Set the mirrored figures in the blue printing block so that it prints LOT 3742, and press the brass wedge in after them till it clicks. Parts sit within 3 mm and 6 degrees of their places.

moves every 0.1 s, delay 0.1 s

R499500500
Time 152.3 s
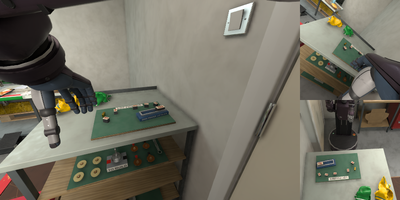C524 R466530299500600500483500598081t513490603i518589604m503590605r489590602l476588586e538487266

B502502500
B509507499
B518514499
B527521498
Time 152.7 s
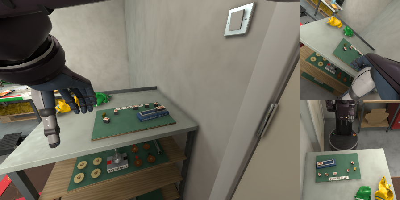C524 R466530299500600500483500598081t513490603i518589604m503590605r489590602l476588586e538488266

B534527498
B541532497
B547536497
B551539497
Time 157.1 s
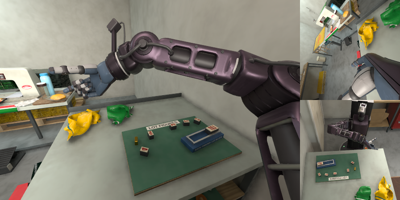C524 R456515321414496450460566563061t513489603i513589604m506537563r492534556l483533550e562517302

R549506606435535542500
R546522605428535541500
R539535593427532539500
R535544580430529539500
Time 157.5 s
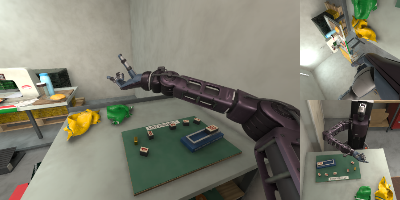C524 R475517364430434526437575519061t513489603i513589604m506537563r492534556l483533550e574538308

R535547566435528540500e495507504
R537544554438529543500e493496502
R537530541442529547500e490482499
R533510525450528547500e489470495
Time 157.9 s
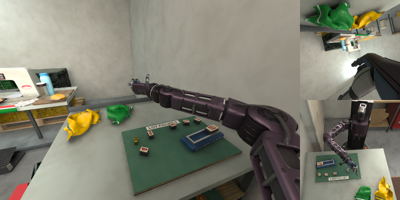C524 R493536392487467594406533499061t513489603i513589604m506537563r492534556l483533550e572543310

R530494512457528546500e488460490
R529487502463528543500e490459487
R533493498467528540500e495466486
R538506497470528537500e500477488
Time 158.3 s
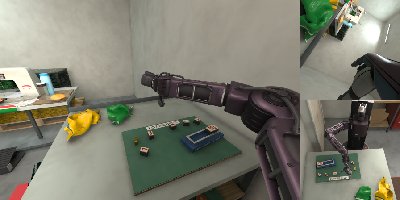C524 R507538398526529592408479533061t513489603i513589604m506537563r492534556l483533550e569530307

R541519495470528534500e505487490
R539528492471526530500e507495494
R535531488471524527500e509499495
R529531485473522524500e509501497
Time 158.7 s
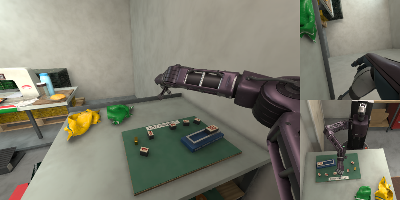C524 R524547394531575559442465574061t513489603i513589604m506537563r492534556l483533550e570524303

R523527482475520521500e508501497
R517523481478518519500e507501497
R513519482480516517500e506501497
R510515484483514514500e505501498
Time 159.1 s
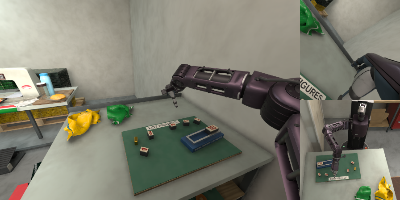C524 R532559387516596523474481595061t513489603i513589604m506537563r492534556l483533550e574524302

R507511485486511511500e505501499
R504508487489508509500e504501499
R502505490492506507500
R501503494495504504500
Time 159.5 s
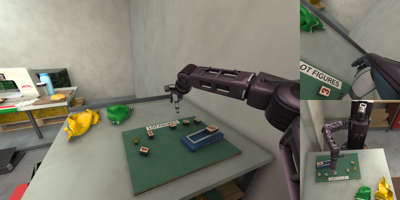C524 R535564381502600504490497599061t513489603i513589604m506537563r492534556l483533550e576525301

hold
R499500498499500500500
hold
R499499499
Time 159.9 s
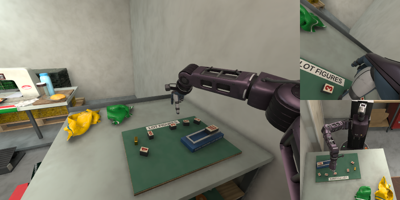C524 R535565380500600500492500600061t513489603i513589604m506537563r492534556l483533550e576525301

hold
R499500499500502500500t500508501i500493501
R499502499500508501500t500512501i500489501
R499505499500515502500t500514501i500485501
R499508499500523503500t500512500i500487500
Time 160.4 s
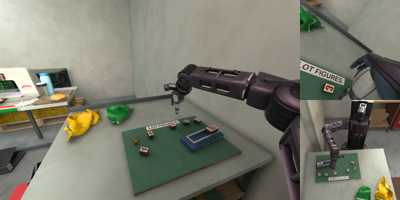C524 R535565380499600500499500600047t513499605i513579605m506537563r492534556l483533550e576525301

R500510499501528504500t500509500i500493500e492501505
R500511499502530504500t501520498i501481498m500500498r500500499l500500499
R500512498502531504500t500505500i500496500m500500499r500499500l500499500
R499511498502531503500t501521496i502478495m500500499r500500499l500500499e481494505
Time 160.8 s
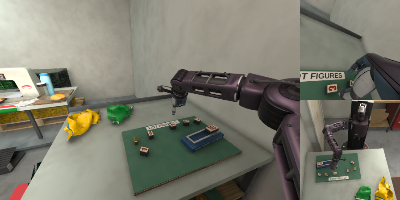C524 R535570380494600502536500593021t513516604i514562605m506537562r492534555l482533550e572524303

R499511498502531503500t499495501i499506501m500500501r500500501l500500501e479495506
R499511498503531503500e478498507
R499512498503531503500e478502508
R499512498503531503500t500495500e475501508
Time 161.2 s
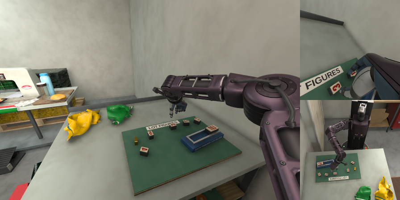C524 R535574380492599509572500570023t512515605i513564606m506537562r492534556l482533551e565523305

R499510498503529502500r500500499l500500499e474500507
R499508498503525501500e475498504
R499506499503518501500e479498503
R499503499502510500500e488498501
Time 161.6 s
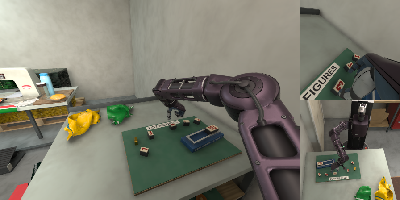C524 R535579379494599515592500539027t512512605i513566606m506537563r492534555l482533550e555523308

hold
R500499499500500500500
hold
hold
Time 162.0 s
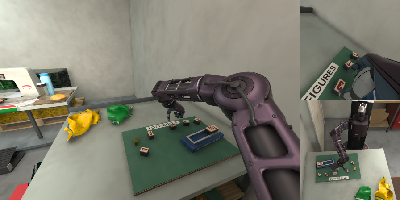C524 R535579380494598517594500534027t512512605i513566606m506537563r492534555l482533550e552523308

R499506499
R500516498
R500523498499500500500
R500522499
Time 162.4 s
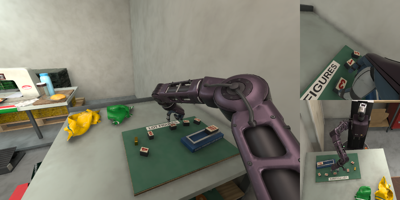C524 R535584379494598517594500534027t512512605i513566606m506537563r492534555l482533550e552524309

R499517499
R499512499
R499506499
R499502499
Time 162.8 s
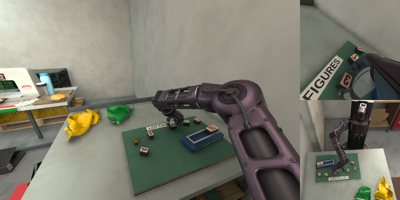C524 R535590379494599516594500534027t512512605i513566606m506537563r492534555l482533550e553527310

hold
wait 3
R499498498
hold
hold
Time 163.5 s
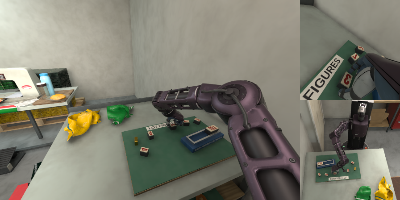C524 R535590379494599516594500534027t512512605i513566606m506537563r492534555l482533550e553528310

hold
Rt500506500i500495500
R500501499
Ri500494500
R499501499t500505500i500494500
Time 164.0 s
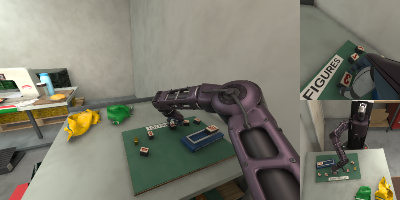C524 R535591379494599516594500534020t512517605i513562606m506537563r492534555l482533550e553528310

Rt500504500i500494500
R499499500t500501499i500497499
R499497500t501506499i501492498m500500499
R499495499t501512497i502487496m500500497r500500498l500500498
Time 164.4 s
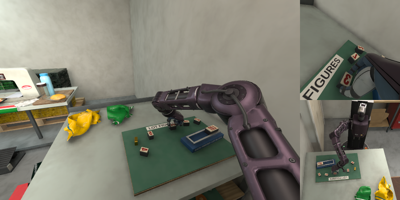C524 R535591379494599516594500534018t512518605i512560606m506537563r492534555l482533550e553528311

R499490498t501516496i502485496l501500498e498494497
R500484498m500500497r500500497e498491495
R499478499m500500497l501500498
R500475499500499500500i502485496r500500498
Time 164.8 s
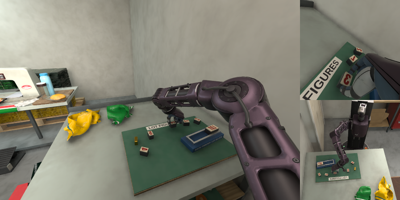C524 R535586379494599516594500534016t512519604i513558605m506537559r492534553l483533548e552525309

R505475497500492500500m500500497r500500498l500500498
R511477494501485500500
R518485490501476500500m500500498r500500498l500500498
R521494487500470500500m500500498r500500498
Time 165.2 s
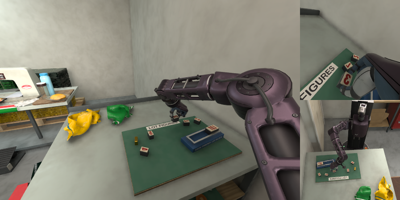C524 R538577378492598516589500546016t512519604i513558605m506537556r492533551l482533546e557521306

R523499486500466500500e560506478
R523500486500465500500e564521479
R524499487500466500500m500501498r500501499l500501499e562532479
R524499487500466500500e555536478
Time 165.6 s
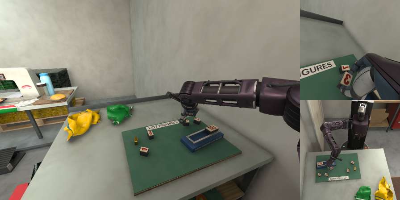C524 R546577373486598511563500578016t512519604i513558605m506537554r492533549l482533544e580523298

R524499487500466500500e546534477
R524499486500466500500
R524500486500465500500r499501499l500501499
R524500487500465500500
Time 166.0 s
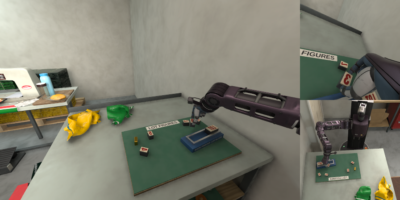C524 R556577367482598502515500599017t512519604i513558605m506538552r492534548l482534543e598536289

R523499488500466500500
R522499488500466500500
R519499489501471500500
R514500491501477499500
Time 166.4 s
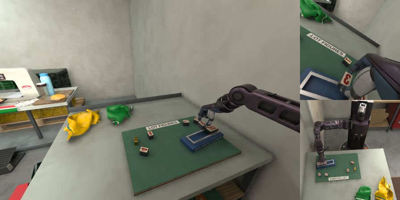C524 R565576363482598495474500597017t512519604i513558605m506538552r491535547l482535543e606543282

R507500495500487499500
hold
R499499499
hold
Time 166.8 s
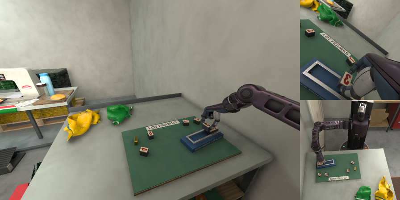C524 R569577361484598492454500589017t512519604i513558605m506538552r491535547l482535543e607546282

hold
R500508500
R500515500500501500500
R501517500
R501513500
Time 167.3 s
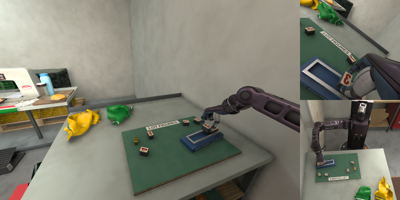C524 R569580361484598492455500589017t512519604i513558605m506538552r491535547l482535543e607547282

R501510501
R501507501
R501505500
R500503499
